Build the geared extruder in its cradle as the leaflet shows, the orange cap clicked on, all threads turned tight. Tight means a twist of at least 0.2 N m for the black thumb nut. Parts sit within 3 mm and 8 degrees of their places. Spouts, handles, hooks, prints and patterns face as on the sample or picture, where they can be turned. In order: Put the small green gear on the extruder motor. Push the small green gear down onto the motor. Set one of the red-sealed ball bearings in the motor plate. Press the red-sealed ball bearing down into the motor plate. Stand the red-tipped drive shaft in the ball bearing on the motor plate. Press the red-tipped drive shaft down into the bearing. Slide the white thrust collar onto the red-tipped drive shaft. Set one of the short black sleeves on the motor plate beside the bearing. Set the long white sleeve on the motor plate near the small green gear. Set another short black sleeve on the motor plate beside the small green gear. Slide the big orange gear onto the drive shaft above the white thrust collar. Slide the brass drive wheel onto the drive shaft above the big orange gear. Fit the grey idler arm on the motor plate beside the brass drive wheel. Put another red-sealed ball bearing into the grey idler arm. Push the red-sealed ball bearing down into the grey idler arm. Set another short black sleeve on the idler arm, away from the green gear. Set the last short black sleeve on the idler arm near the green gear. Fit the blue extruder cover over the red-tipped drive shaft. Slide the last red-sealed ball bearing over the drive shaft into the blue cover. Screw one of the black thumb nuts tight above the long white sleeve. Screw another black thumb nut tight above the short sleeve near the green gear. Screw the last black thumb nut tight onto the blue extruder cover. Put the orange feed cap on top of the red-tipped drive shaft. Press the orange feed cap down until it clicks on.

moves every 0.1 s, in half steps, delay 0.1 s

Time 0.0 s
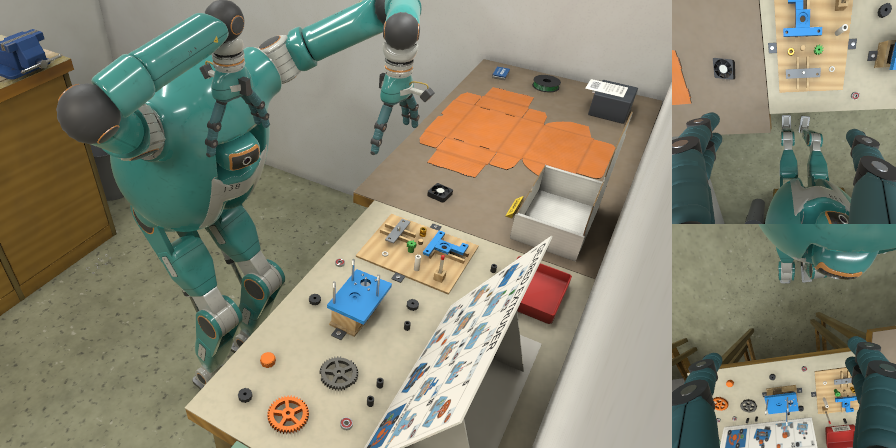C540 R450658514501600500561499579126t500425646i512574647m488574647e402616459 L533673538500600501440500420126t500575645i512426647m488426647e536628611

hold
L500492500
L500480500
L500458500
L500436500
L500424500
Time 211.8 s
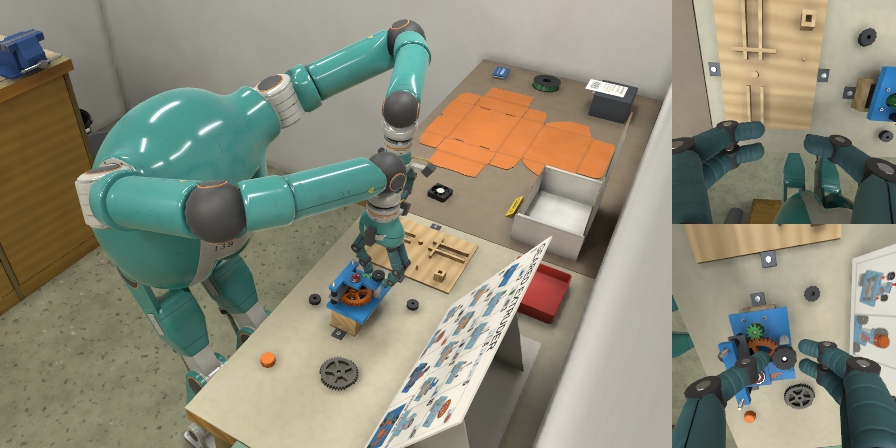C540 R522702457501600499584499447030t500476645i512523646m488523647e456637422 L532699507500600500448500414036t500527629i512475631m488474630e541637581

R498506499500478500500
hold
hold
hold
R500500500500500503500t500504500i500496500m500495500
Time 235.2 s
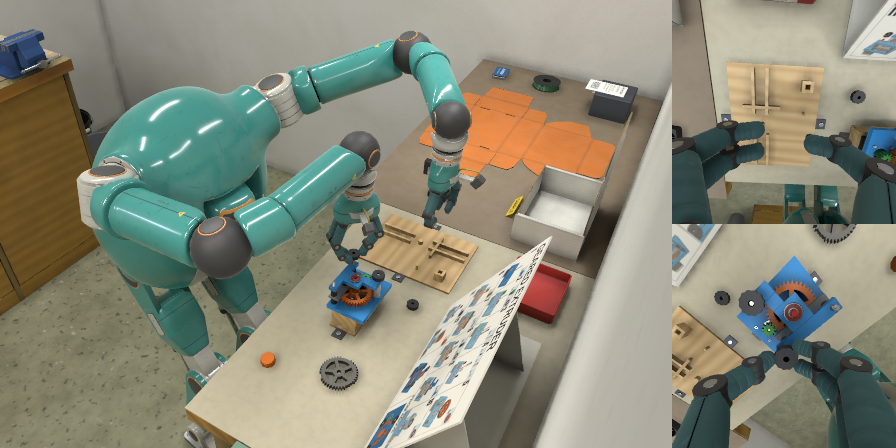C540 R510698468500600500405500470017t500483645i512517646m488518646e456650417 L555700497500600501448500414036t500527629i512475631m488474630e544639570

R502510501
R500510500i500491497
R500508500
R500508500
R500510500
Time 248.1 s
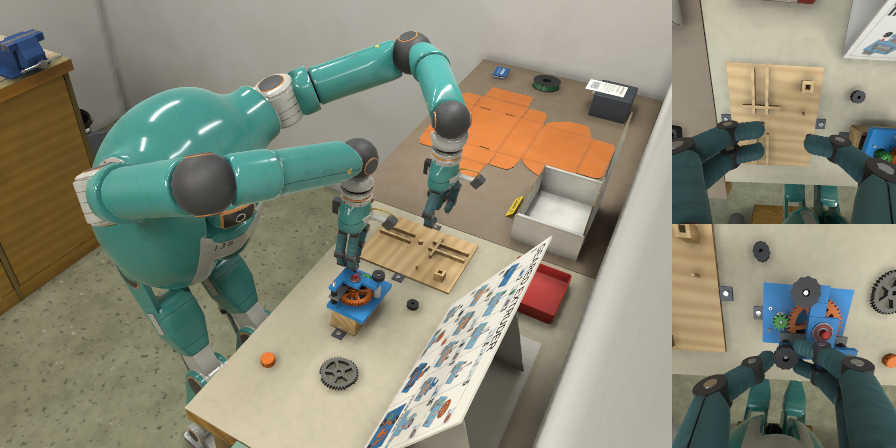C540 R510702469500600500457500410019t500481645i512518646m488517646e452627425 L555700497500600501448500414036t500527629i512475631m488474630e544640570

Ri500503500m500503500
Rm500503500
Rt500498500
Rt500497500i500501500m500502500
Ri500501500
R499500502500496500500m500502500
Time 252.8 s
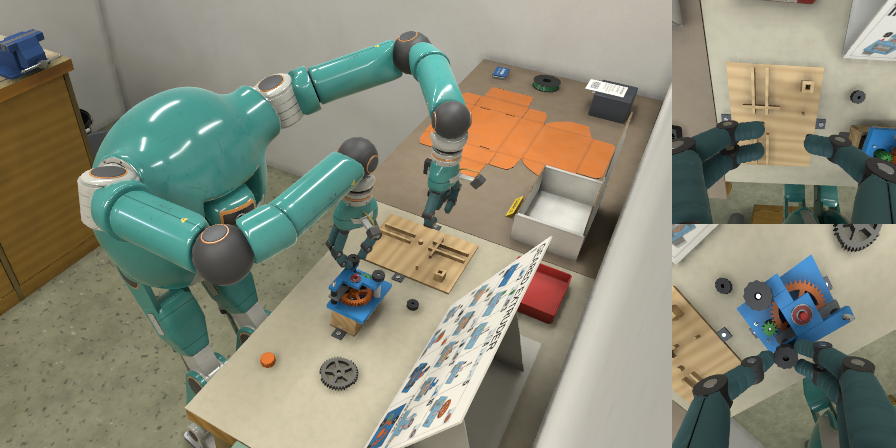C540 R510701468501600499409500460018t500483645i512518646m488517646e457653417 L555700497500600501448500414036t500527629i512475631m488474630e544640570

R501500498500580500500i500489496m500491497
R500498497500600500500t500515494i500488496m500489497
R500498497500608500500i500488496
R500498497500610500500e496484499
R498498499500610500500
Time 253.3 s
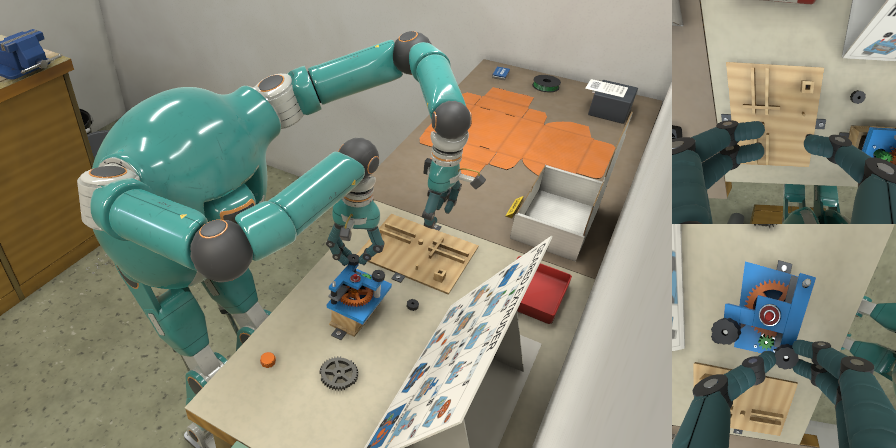C540 R510702468500600500411500546016t500484645i512517646m488516646e456650417 L555700497500600501448500414036t500527629i512475631m488474630e544640570

R498498499500610500500
R498500499500610500500e496482502
R498500499500610500500
R497500500500610500500
R497500500500610500500
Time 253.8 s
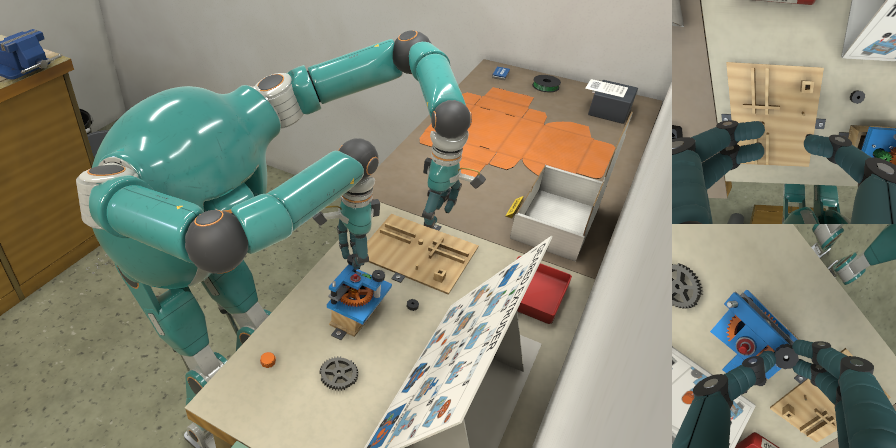C540 R510702468500600500492500600016t500484645i512517646m488516646e455647417 L555700497500600501448500414036t500527629i512475631m488474630e544639570

R497498500500612500500e498482503
R497500500500610500500
R497500500499610502500e495478504
R499498502499610502500
R499500502500610500500
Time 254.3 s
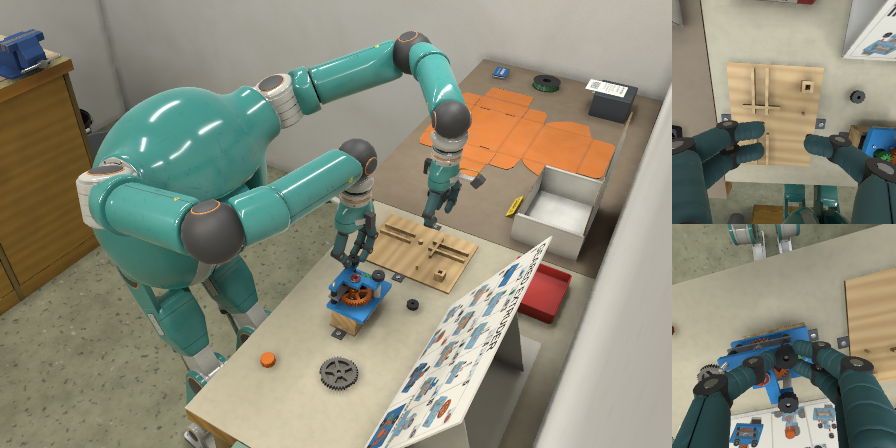C540 R509702468500600499581500558016t500484645i512517646m488516646e454642418 L555699497500600500448500414036t500527629i512475631m488474630e544640570

R499500502498610499500
R500500503498608499500e498478506
R500500503500610500500
R500500503500610500500e497476510
R502500501500610500500
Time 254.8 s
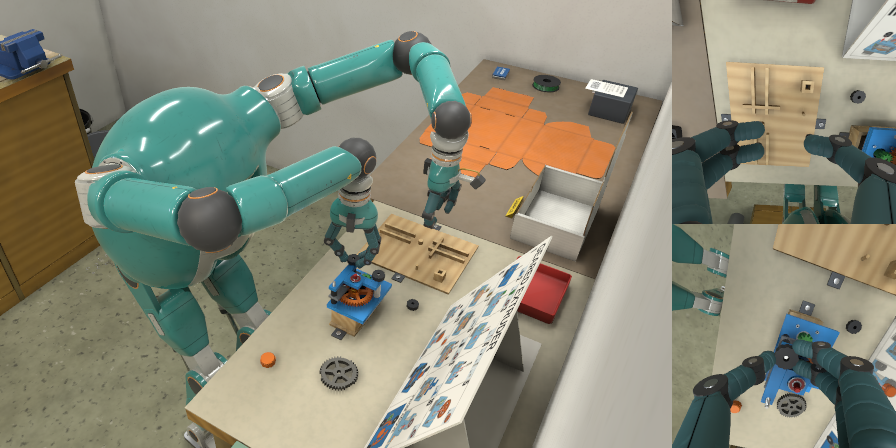C540 R509702468500600499592499462016t500484645i512517646m488516646e453637419 L555700497500600501448500414036t500527629i512475631m488474630e544640570

R502500501500612500500
R502500501500610500500e496478509
R502500501500608500500
R503500500500608500500
R503500500500590500500e496476512
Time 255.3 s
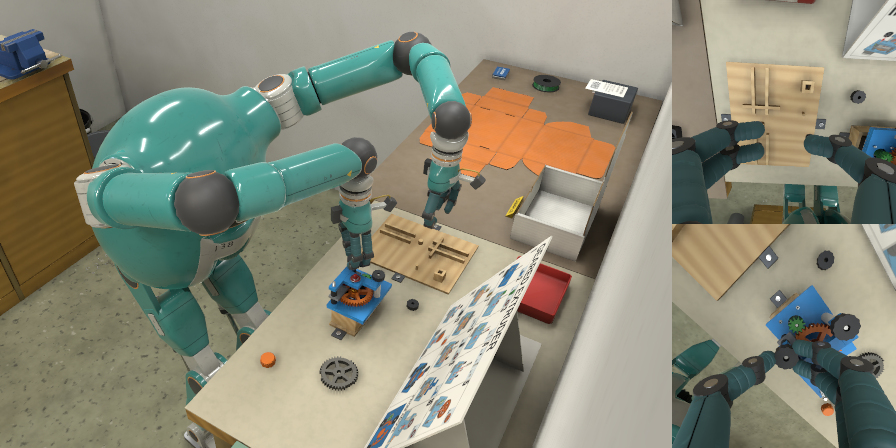C540 R510702469500600500516500401016t500484645i512517646m488516646e453631422 L555700497500600500448500414036t500527629i512475631m488474630e544640570

R503500500500566500500
R502500501500538500500
R500500500
hold
hold
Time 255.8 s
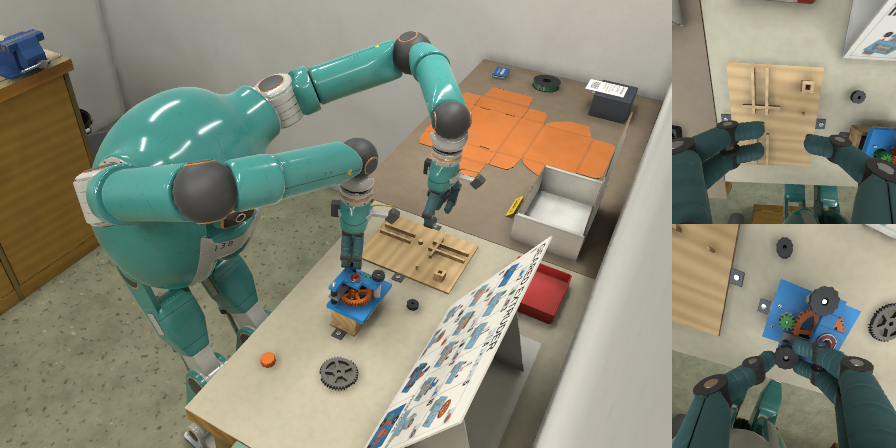C540 R510702469500600500484500401016t500484645i512517646m488516646e452629423 L555700497500600501448500414036t500527629i512475631m488474630e544640570

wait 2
Rt500511496i500491497m500492497
Rt500504499i500497499m500497499
Rt500499500i500501500m500501500
Rt500498500i500502500m500502500
Rt500497500i500503500m500503500
Rt500497500i500504500m500504500
hold
Rt500498500i500502500
Rt500498500m500502500
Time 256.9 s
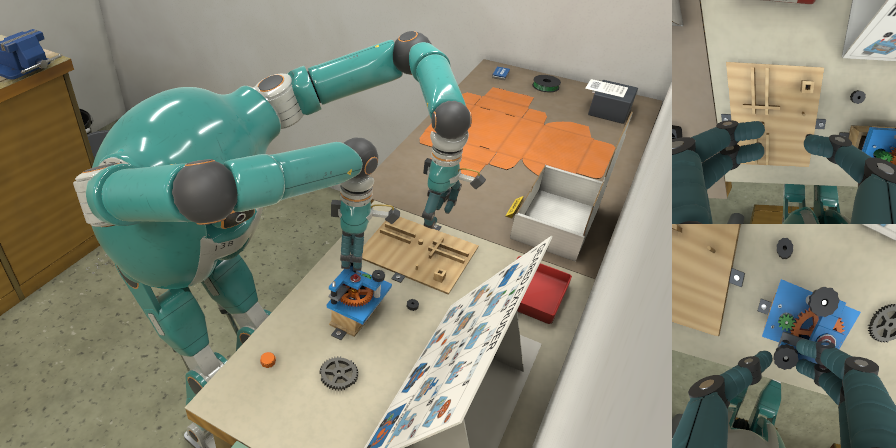C540 R510701469500600500484500401027t500478645i512522646m488521646e452629423 L555700497500600501448500414036t500527629i512475631m488474630e544640570

Rt500498500
R500500500500496500500t500498500i500501500
R500500500500478500500
R500500500500454500500
R497500500500426500500
R498500499500408500500
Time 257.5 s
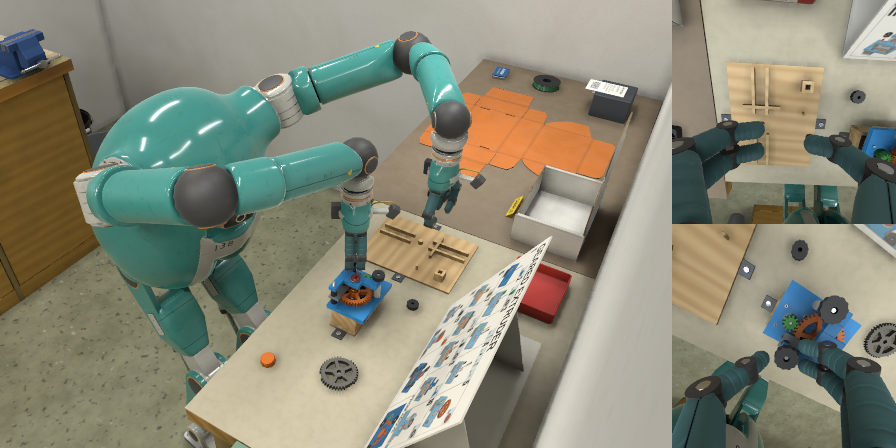C540 R510702469500600500517500401029t500476645i512523646m488522646e453631422 L555700497500600501448500414036t500527629i512475631m488474630e544640570

R498500499500400500500e502516491
R498500499500398500500
R498500499500398500500
R498500499500396500500
R498500499500396500500e500514493
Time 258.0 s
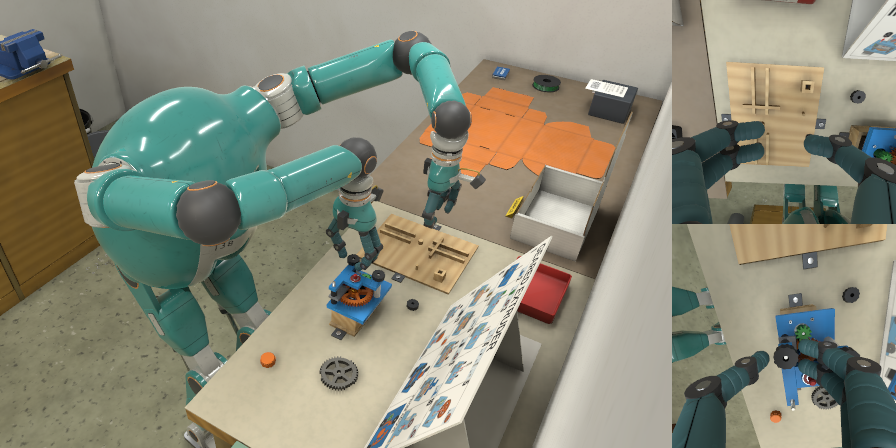C540 R509701468501600499590499456030t500476645i512523646m488522646e453637419 L555700497500600501448500414036t500527629i512475631m488474630e544640570

R500500497502398501500
R501500498502398501500
R501500498500398500500
R501500498500398500500e501512496
R501500498500396500500
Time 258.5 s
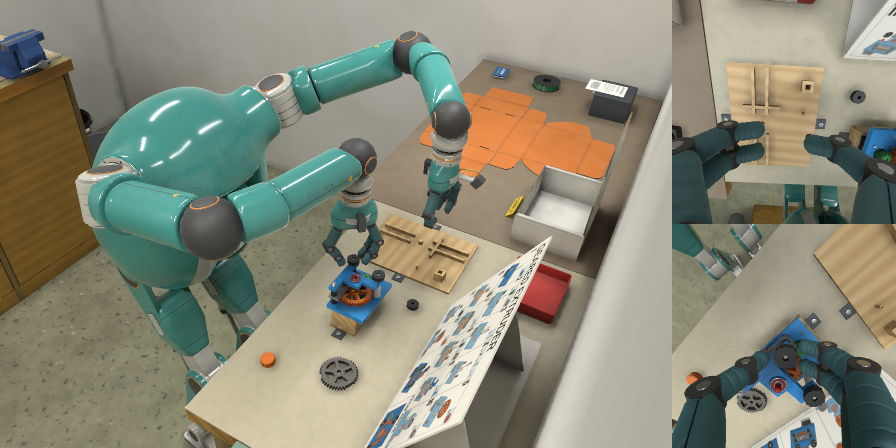C540 R509702468500600500588500548030t500476645i512523646m488522646e454642417 L555700497500600501448500414036t500527629i512475631m488474630e544640570

R501500498500396500500
R500502500500398500500
R503500500500396500500e502514497
R503500500500398500500
R502498501500398500500e503510500
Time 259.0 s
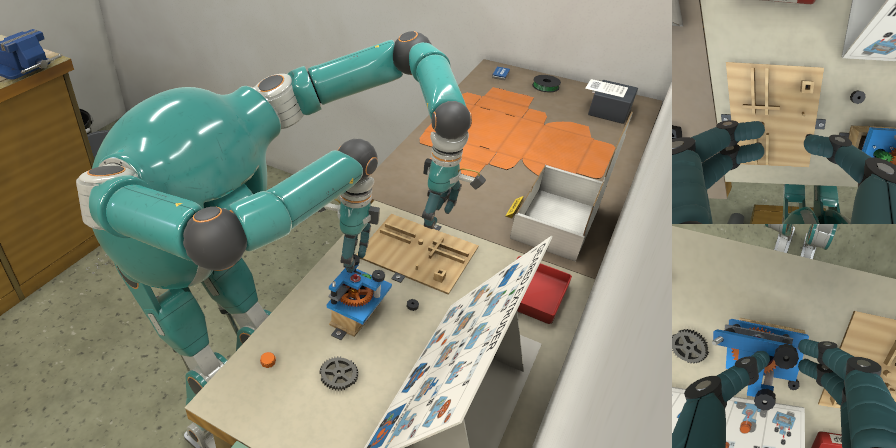C540 R510702467500600500512500599030t500476645i512523646m488522646e455646417 L555700497500600501448500414036t500527629i512475631m488474630e544640570

R502498501500396500500
R502500501500398500500
R502504501500398500500e503510500
R502500501500396500500
R500498500500396500500
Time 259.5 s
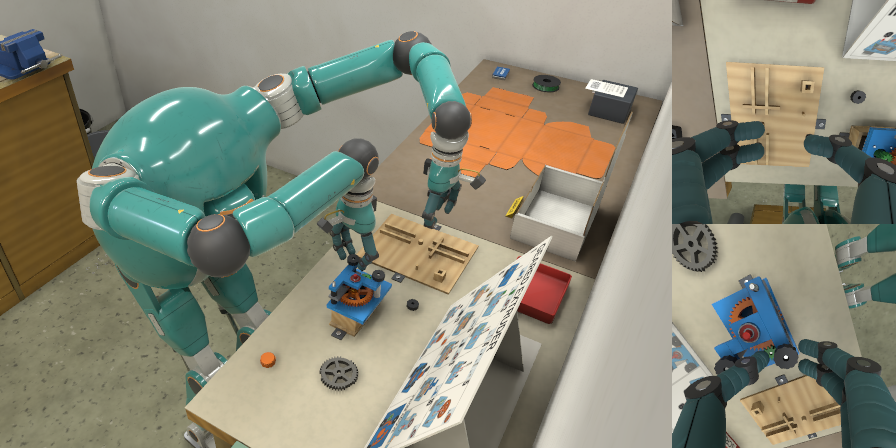C540 R510701468500600500425501567030t500476645i512523646m488522646e456649417 L555700497500600501448500414036t500527629i512475631m488474630e544640570

R500500500500398500500
R502500501500396500500e503512500
R500500503500398500500
R500500503500402500500
R499500502500416500500e502504501
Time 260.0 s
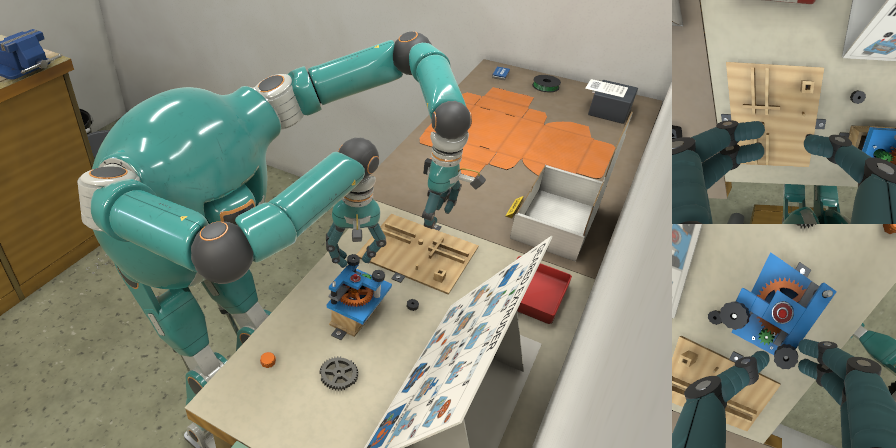C540 R510701468500600500402500479030t500476645i512523646m488522646e457653417 L555700497500600501448500414036t500527629i512475631m488474630e544640570

R499500502500436500500
R499500502500464500500
hold
hold
hold
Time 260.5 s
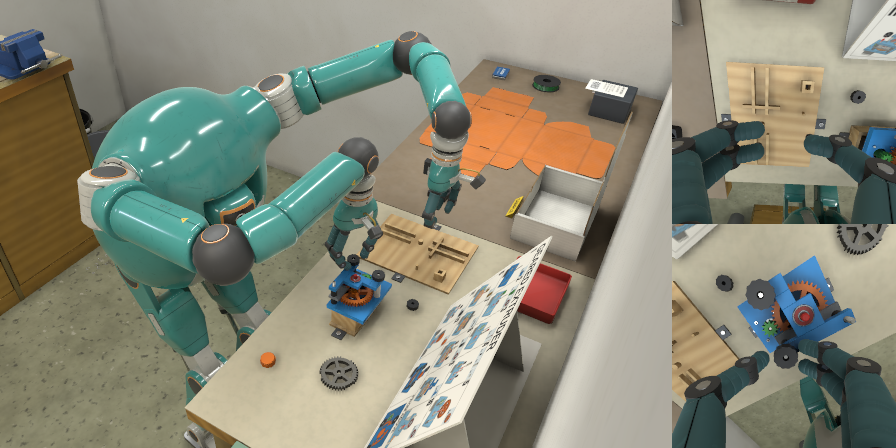C540 R510702468500600500413500451030t500476645i512523646m488522646e457653417 L555700497500600501448500414036t500527629i512475631m488474630e544640570

R501498498t500508500i500493500m500493500
Rt500512500i500489500m500489500
Ri500489500
R500500500500504500500t500504498i500498499m500497499
R500500500500524500500t500510495i500494497m500493497
R501502498500550500500t500516492i500489495m500489495
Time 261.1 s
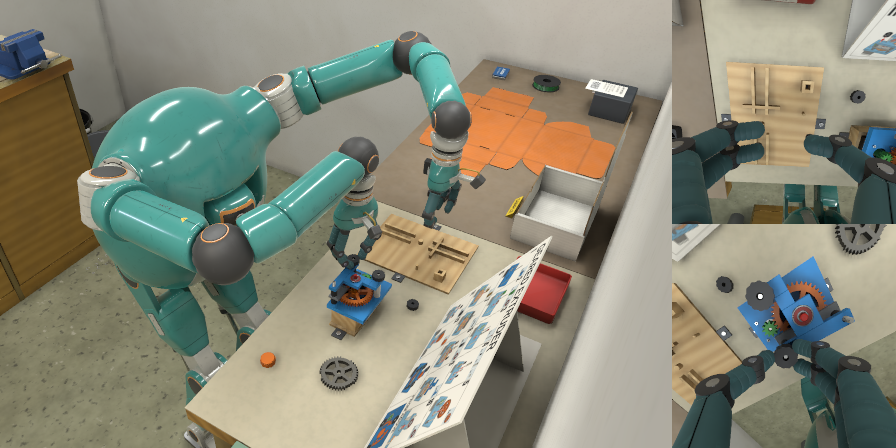C540 R510701468500600500410500457018t500482646i512517646m488517647e457653417 L555700497500600501448500414036t500527629i512475631m488474630e544640570

R501500498500578500500m500488495
R500500497500598500500t500517493i500487496m500486495e497484500
R500500497500606500500
R498500499498608499500i500488496
R498500499498608499500t500511496i500492497m500491497
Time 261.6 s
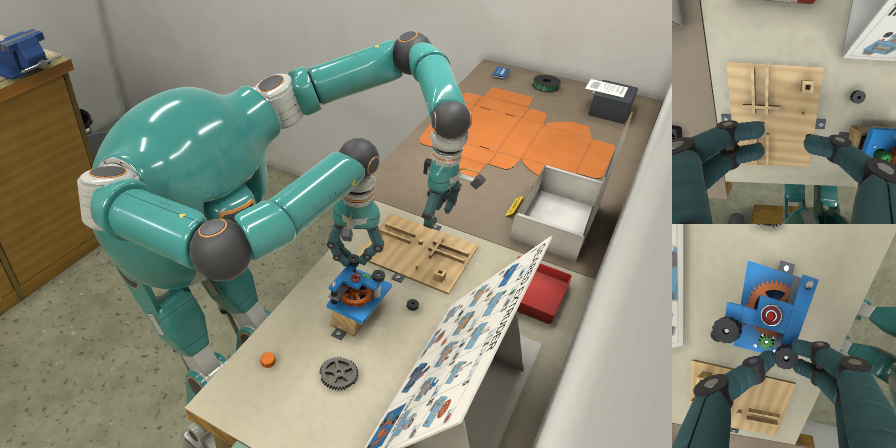C540 R510701468500600499409501542016t500483645i512516646m488517646e456651417 L555700497500600501448500414036t500527629i512475631m488474630e544640570

R498500499500610500500e494486498
R498500499500610500500
R498500499500608500500
R498500499500610500500e498482503
R498500499500610500500
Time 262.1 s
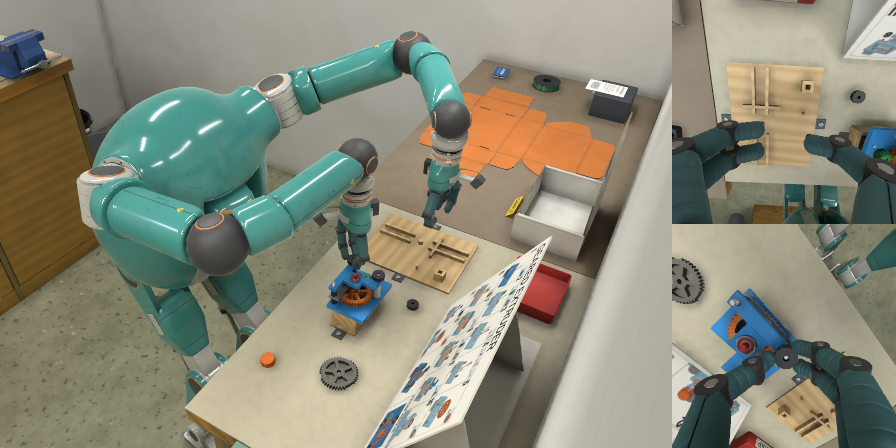C540 R510701467500600499488501599016t500483645i512516646m488517646e455647417 L555700497500600501448500414036t500527629i512475631m488474630e544640570

R500500500500608500500
R500500500500608500500e496484502
R500500500500608500500
R499500502498608499500t500513495i500491497m500490497
R499500502498608499500t500512495i500492497m500491497e498480506
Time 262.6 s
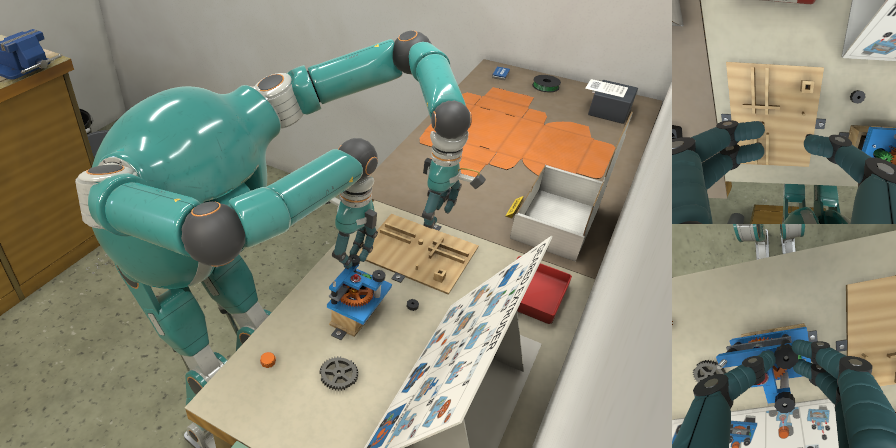C540 R509701468500600499577500563016t500483645i512516646m488517646e454643417 L555700497500600501448500414036t500527629i512475631m488474630e544639570

R500500500500608500500
R500500500500610500500
R500500500500610500500e498480506
R499500502500610500500
R502500501500608500500t500514495i500491497m500489496e497476510
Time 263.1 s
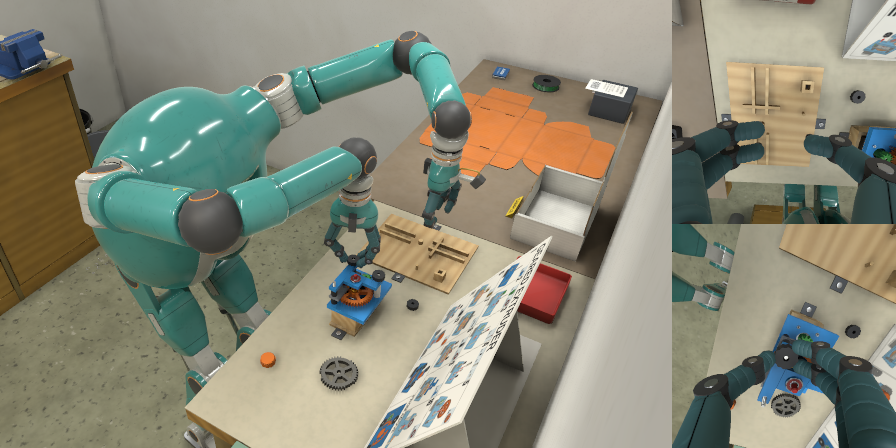C540 R509701468500600499595499468016t500483645i512516646m488517646e453638419 L555699497500600500448500414036t500527629i512475631m488474630e544639570

R502502501500608500500t500512496i500492498m500490497
R502500501498610499500t500513495i500491497
R502500501500610500500t500512495i500492497e496478509
R503502500500606500500
R501500498500590500500
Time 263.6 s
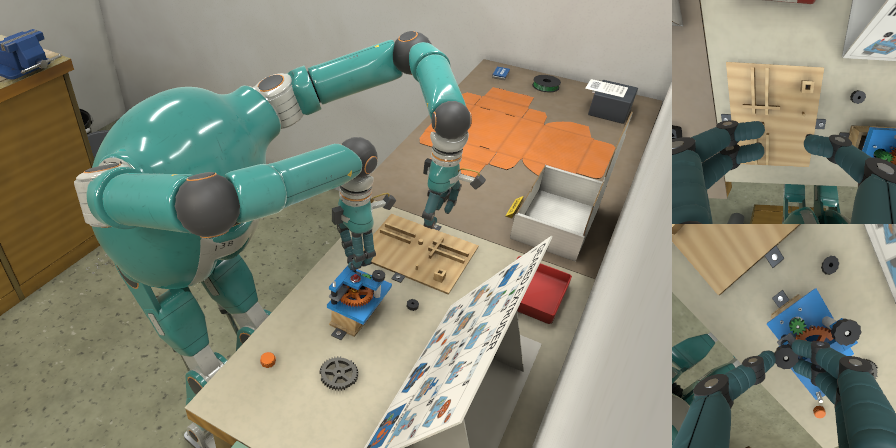C540 R510701469500600500525500403016t500483645i512516646m488517646e453632422 L555700497500600501448500414036t500527629i512475631m488474630e544640570

R500500500500568500500
R500500500500536500500
R500500500500512500500
hold
hold
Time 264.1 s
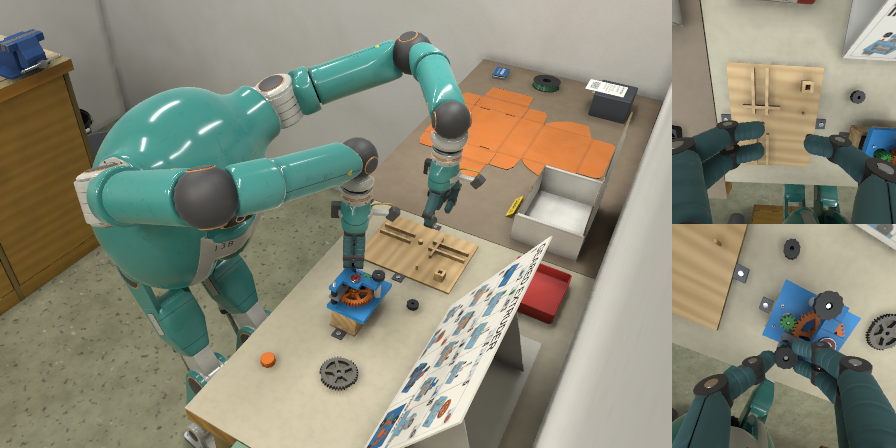C540 R510701469500600500493500400017t500483645i512516646m488517646e452630422 L555700497500600501448500414036t500527629i512475631m488474630e544640570

Rt500509496i500494498m500493497
Rt500503499i500498499m500497499
Rt500499500i500501500m500501500
Rt500498500i500502500m500502500
Rt500497500i500503500m500503500
Rt500496500i500504500m500504500
Rt500496500i500505500m500504500
Rt500497500i500503500
hold
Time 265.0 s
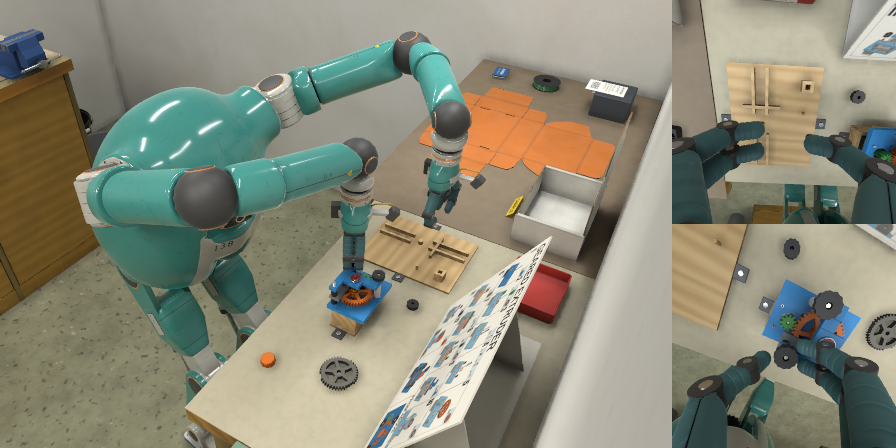C540 R510701468500600500493500400029t500476646i512522646m488523647e452631422 L555700497500600501448500414036t500527629i512475631m488474630e544640570

hold
R500500500500496500500
R500500500500474500500e500500500
R500500500500450500500i500501500
R497500500500422500500
R497500500500402500500e501520488
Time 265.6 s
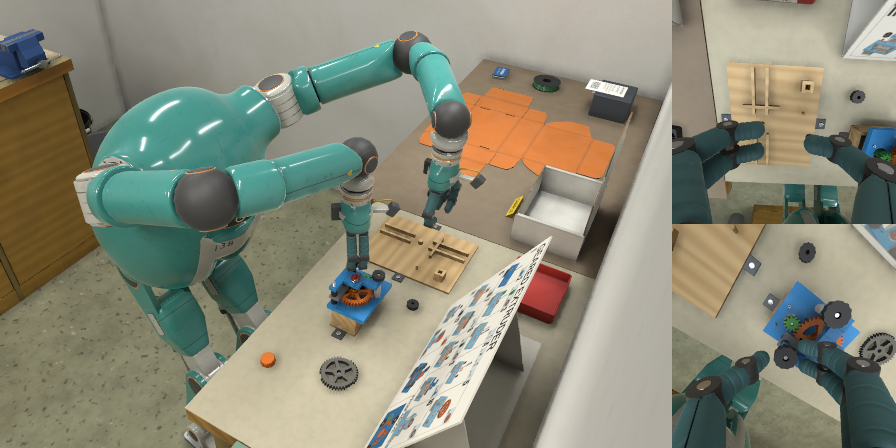C540 R510701469500600500528499404030t500476646i512523646m488523647e453632421 L555700497500600501448500414036t500527629i512475631m488474630e544640570

R498500499500394500500
R498500499500392500500e502518491
R500502497500390500500
R500500497500390500500
R500500497500392500500e503516492
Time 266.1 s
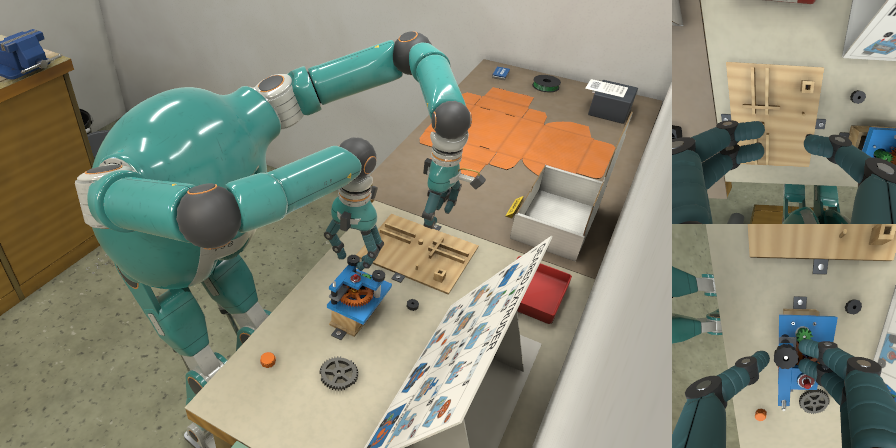C540 R509702468501600499596499472030t500476646i512523646m488523647e453638418 L555700497500600501448500414036t500527629i512475631m488474630e544640570

R500500497502392501500
R501500498500390500500
R501500498500390500500
R501500498499392502500e502514497
R501500498499392502500
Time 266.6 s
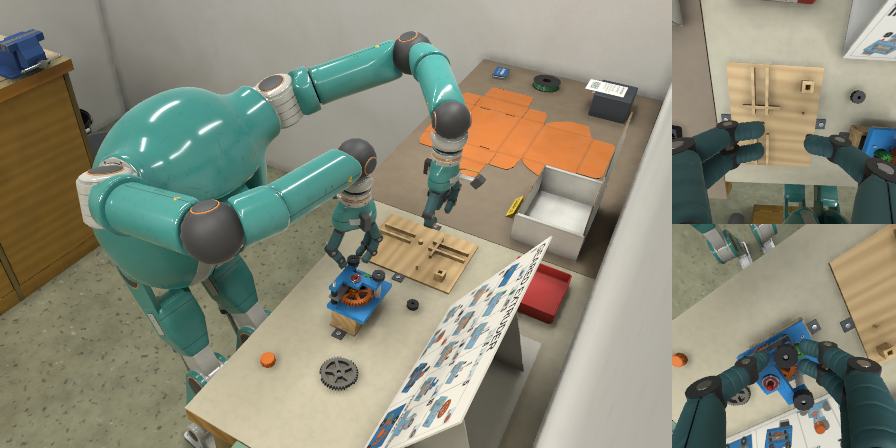C540 R509701467500600499575500567030t500476646i512523646m488523647e454643417 L555700497500600501448500414036t500527629i512475631m488474630e544640570

R500500500500390500500
R502500501500390500500e502516497
R503500500500390500500
R503500500500392500500e503510500
R502500501500392500500
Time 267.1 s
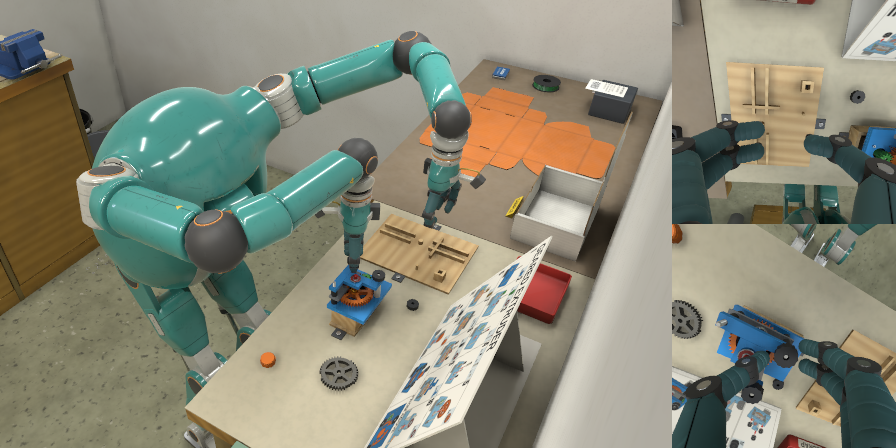C540 R510701467501600499483501599030t500476646i512523646m488523647e455647416 L555700497500600501448500414036t500527629i512475631m488474630e544640570

R502500501500390500500
R502500501502390501500e504512501
R502500501500392500500
R502500501500392500500
R500500503500392500500e503512500
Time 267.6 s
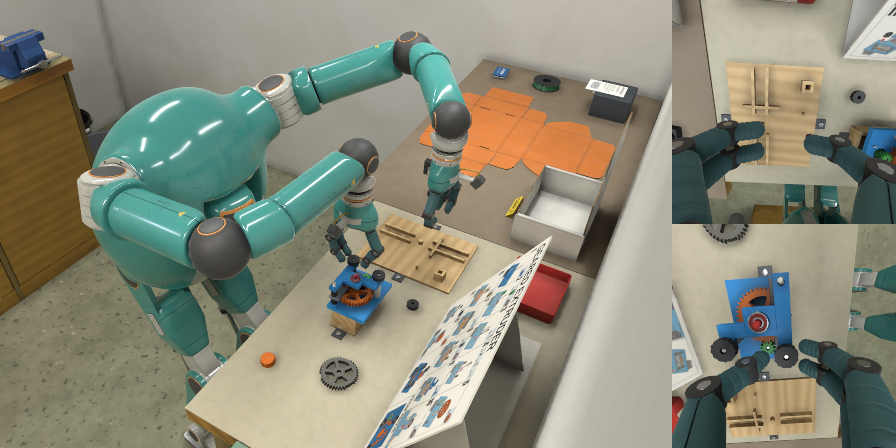C540 R510701468500600500408500538030t500476646i512523646m488523647e456651416 L555700497500600501448500414036t500527629i512475631m488474630e544640570

R499500502500390500500
R499500502500394500500
R500500503500412500500e502504501
R499500502500434500500
R500500500500464500500
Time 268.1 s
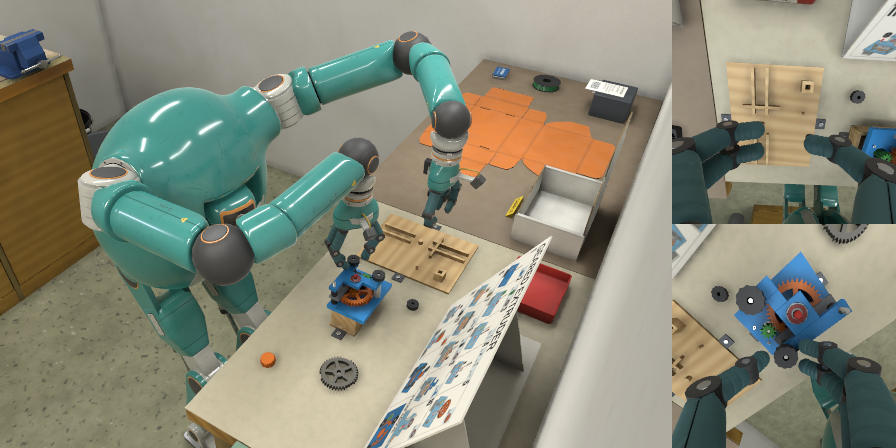C540 R510701468500600500411500455030t500476646i512523646m488523647e457653417 L555699497500600500448500414036t500527629i512475631m488474630e544640570

R500500500500488500500
R500500500
hold
R500500500500500500500
hold
Rt500509500i500492500m500492500
Rt500512500i500489500m500488500
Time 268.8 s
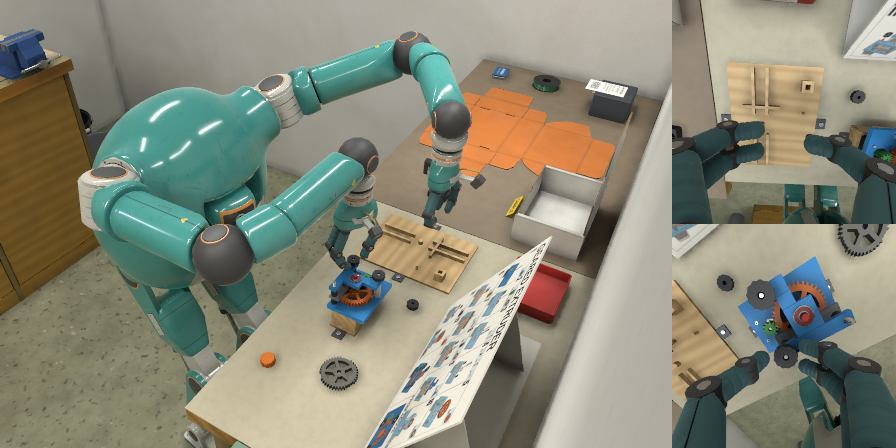C540 R510701468500600500414500450027t500478646i512522646m488522647e457653417 L555700497500600501448500414036t500527629i512475631m488474630e544640570

Rt500508500i500489500
Rt500505498i500497499m500496499
R501502498500514500500t500513493i500492496m500491495
R501502498500536500500t500521489i500487493m500486493
R501500498500564500500i500486494m500485493
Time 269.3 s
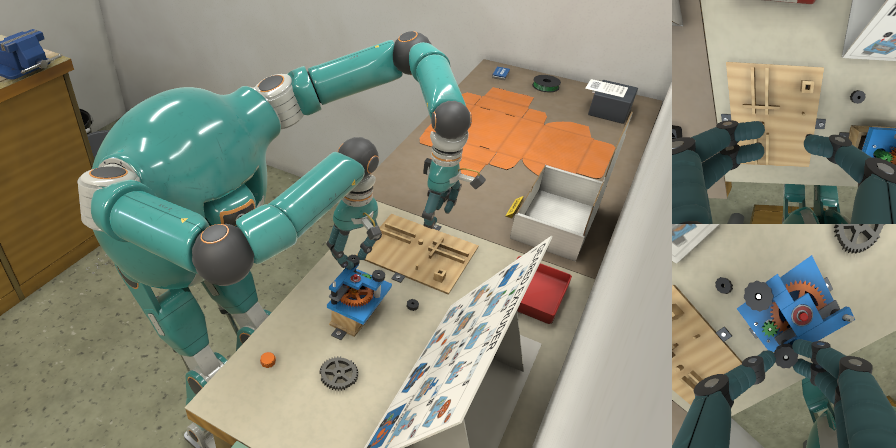C540 R510702468500600500408500461016t500484645i512517646m488517646e457653417 L555700497500600501448500414036t500527629i512475631m488474630e544640570

R500500497500588500500t500521490i500485494m500483493e497488500
R500500497500604500500t500520491
R500500497498606499500m500484494
R500500497500608500500e497486500
R498498499500608500500
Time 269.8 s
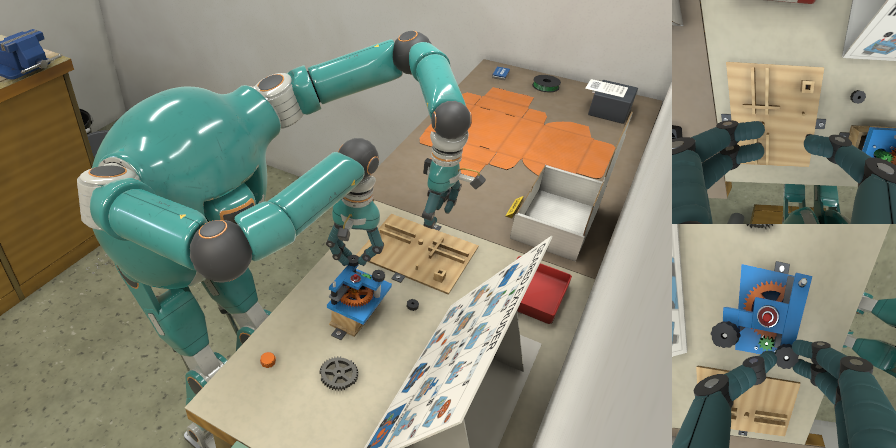C540 R510702468500600499413501549015t500484645i512516646m488516646e456651417 L555700497500600501448500414036t500527629i512475631m488474630e544640570

R498498499500608500500
R498500499500608500500
R498500499500608500500e498480503
R498500499500608500500
R497500500500608500500
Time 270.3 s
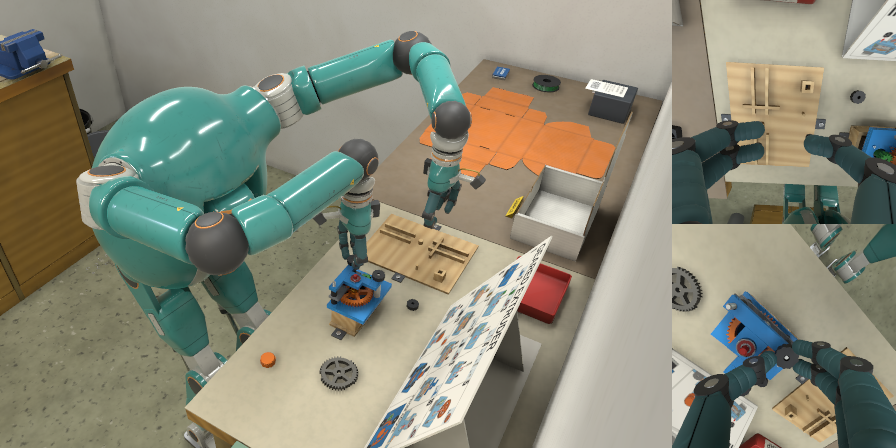C540 R510702467500600500495500600015t500484645i512517646m488516646e455647417 L555700497500600501448500414036t500527629i512475631m488474630e544640570

R497500500500608500500
R497500500499608502500e498478506
R499500502499608502500
R499500502498608499500
R499500502498610499500
